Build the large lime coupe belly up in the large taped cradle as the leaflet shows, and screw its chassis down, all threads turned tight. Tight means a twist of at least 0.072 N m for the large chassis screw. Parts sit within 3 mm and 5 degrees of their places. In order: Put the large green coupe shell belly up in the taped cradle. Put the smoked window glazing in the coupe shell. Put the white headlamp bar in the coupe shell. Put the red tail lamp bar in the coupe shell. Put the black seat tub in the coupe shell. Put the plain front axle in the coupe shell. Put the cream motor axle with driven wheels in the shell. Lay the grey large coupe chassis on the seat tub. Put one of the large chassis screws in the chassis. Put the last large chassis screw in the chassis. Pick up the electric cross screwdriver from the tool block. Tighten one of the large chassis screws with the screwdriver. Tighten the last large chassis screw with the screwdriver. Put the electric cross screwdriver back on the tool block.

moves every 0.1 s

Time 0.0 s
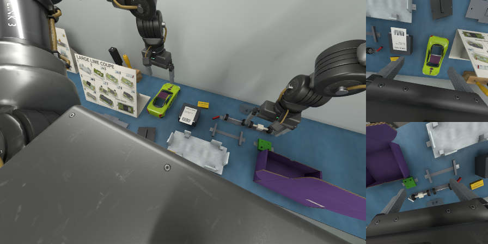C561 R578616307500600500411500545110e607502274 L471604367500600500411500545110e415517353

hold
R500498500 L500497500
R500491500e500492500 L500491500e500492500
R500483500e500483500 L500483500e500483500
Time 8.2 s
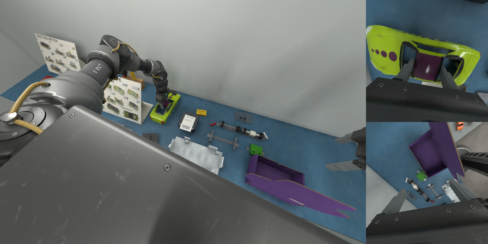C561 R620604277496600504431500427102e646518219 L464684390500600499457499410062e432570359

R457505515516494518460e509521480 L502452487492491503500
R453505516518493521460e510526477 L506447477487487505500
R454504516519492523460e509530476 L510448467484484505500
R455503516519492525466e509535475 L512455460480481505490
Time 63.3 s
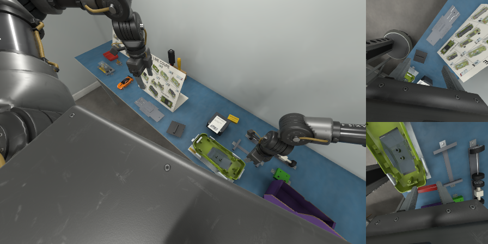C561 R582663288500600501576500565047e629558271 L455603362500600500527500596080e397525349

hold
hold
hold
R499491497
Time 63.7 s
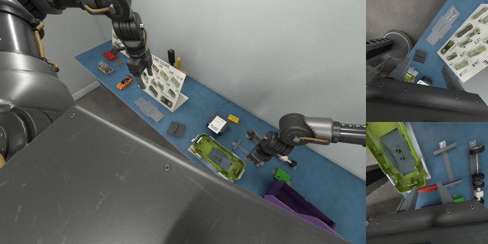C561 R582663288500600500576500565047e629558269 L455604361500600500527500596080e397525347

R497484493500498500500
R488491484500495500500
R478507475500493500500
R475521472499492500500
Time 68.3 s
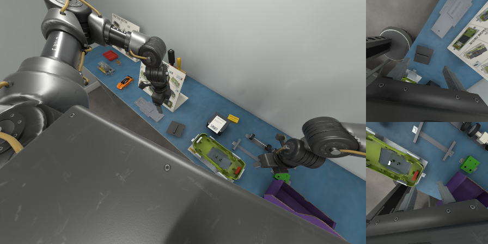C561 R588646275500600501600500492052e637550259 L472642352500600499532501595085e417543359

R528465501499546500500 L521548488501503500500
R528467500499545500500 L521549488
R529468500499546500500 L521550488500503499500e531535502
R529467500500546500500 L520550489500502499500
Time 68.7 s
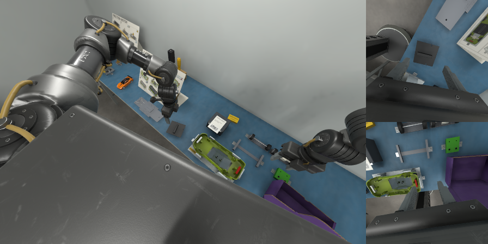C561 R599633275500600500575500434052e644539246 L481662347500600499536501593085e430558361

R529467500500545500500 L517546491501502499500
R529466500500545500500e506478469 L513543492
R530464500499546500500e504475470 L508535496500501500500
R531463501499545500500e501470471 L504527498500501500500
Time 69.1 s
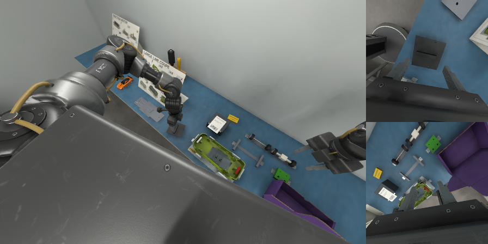C561 R611619275499600500521500402052e647530232 L485679345500600499537501593085e438571360

R532463500499541500500e499473473 L502514500
R531464500500536499500e499478475 L500505500
R525470500500528499500e498482482
R519478500500519500500e496483488
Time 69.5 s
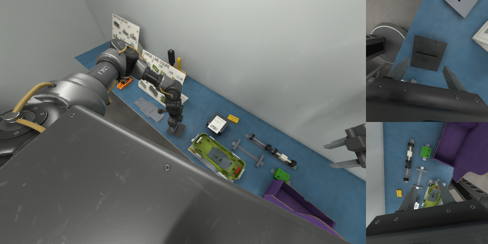C561 R623606275500600501474500403052e646521222 L486681345500600500538500593085e439574360

R511488501500510500500e497488493 L500500500
R504496500
R500500500
hold
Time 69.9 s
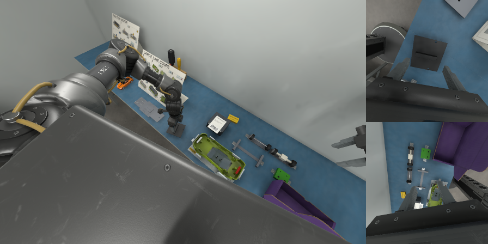C561 R624604275500600500469500405052e646518220 L486681345500600500538500593085e439573359

hold
L497509499
L495518498
L495523499
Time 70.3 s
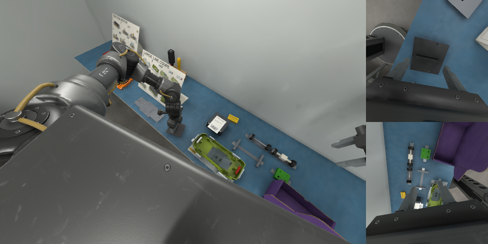C561 R624604275500600501469500405052e645518221 L484685344500600500538500593085e439576359

L499521500
L500519500
L500516499
L500512500
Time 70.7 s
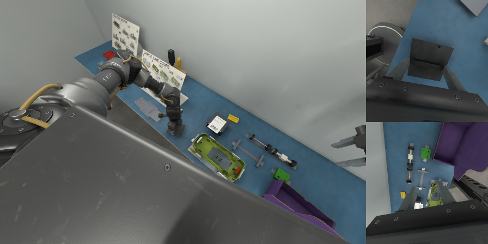C561 R624604275500600500469500405052e645518221 L484693344500600500538500593085e440581357

L500508500
L500504500
hold
hold
L500500500500500500460
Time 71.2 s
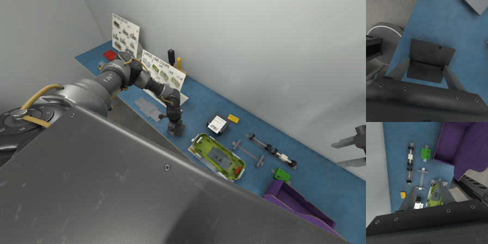C561 R624604275500600500469500405052e646518221 L484694344500600500538500593085e440583356

L500500500500500500460
L500500500500500500460
L500500500500500500460
L500500500500500500490
L500500500500500500490
L500500500500500500490
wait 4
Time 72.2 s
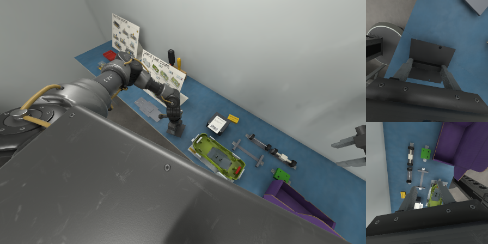C561 R624604275500600500469500405052e646518221 L484694344500600500538500593069e440583356

L500488500e500489504
L500477500500503500500
L500467501500518500500
L500465500500535500500
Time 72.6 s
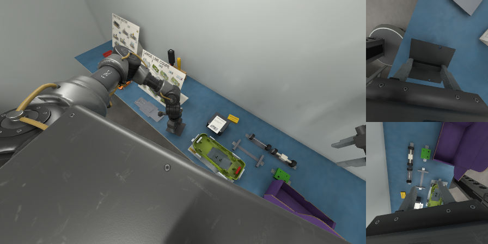C561 R624604275500600500469500405052e646518220 L484687344500600500546500589069e439577358

L500465500500546500500
L500469499500549500500
L500472500500549501500e498480504
L500474500500549501500e498479504
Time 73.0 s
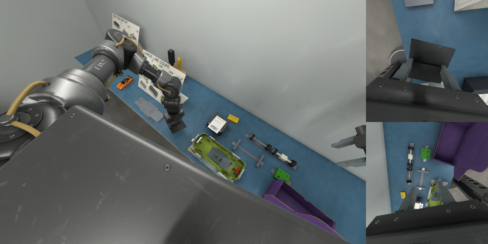C561 R624604275500600500469500405052e645518221 L484674344500600500591500542069e439566361

L500475500500550500500
L500475500500550500500
L499474500500549500500
L500473500499549500500e496481501
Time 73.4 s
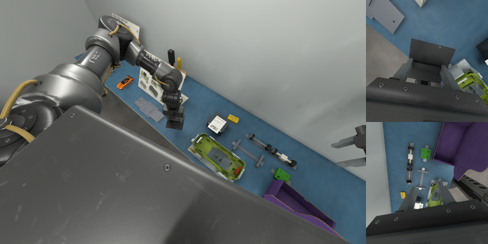C561 R624604275500600500469500405052e646518221 L484664344500600500597500475069e439557362

L500472500500549500500e496482500
L500471500500548500500
L500471500500543500500
L500474500500535501500
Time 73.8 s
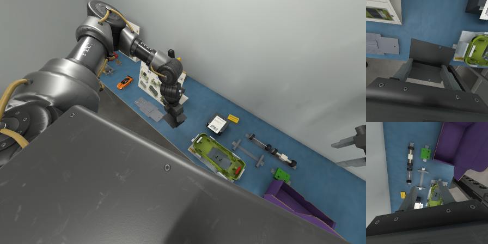C561 R624604275500600500469500405052e646518221 L484652344500600500561500421069e437548362

L500484500500520500500
L500494499500508500500
hold
hold
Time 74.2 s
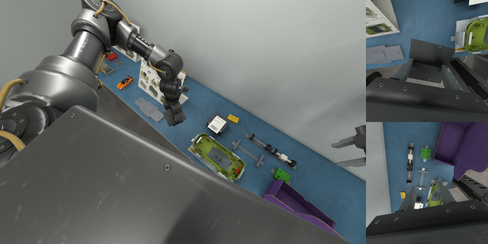C561 R624604275500600500469500405052e645518221 L484648344500600500545500411069e437545362

hold
hold
hold
B500500494
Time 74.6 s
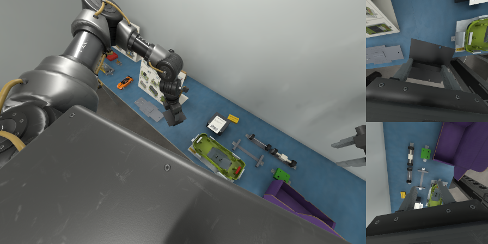C561 R624604275500600500469500405052e646518221 L484648344500600500545500411069e437545362

B500500485
B500500472
R501500498 L502499500 B500500462
B500500451
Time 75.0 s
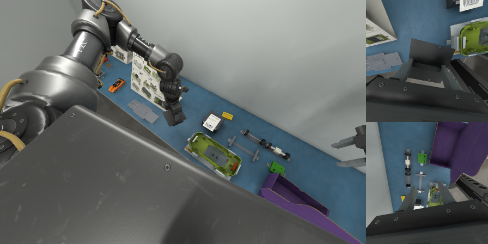C561 R625604275500600500469500405052e646518223 L485648344500600500545500411069e435545361

B500500442
R501500498 B500500434
L501500499 B500500428
B500500423
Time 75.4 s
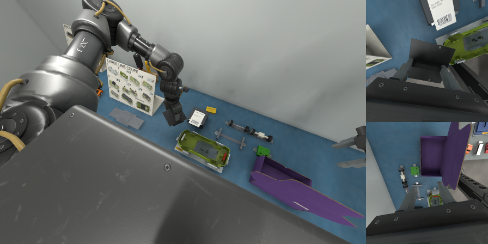C561 R625604275500600500469500405052e646518224 L485648344500600500545500411069e433545361

B500500419
R501500499500501500500 B499500417
B499500416
B500500418
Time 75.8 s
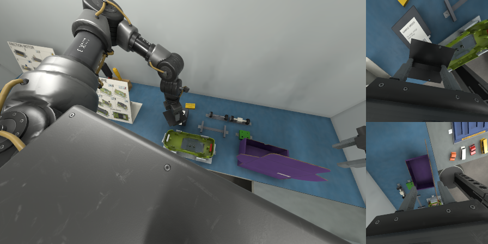C561 R625604275500600500468500405052e645518225 L485648344500600500545500411069e433545360

B500500420
B500500426
B500500431
B500500439
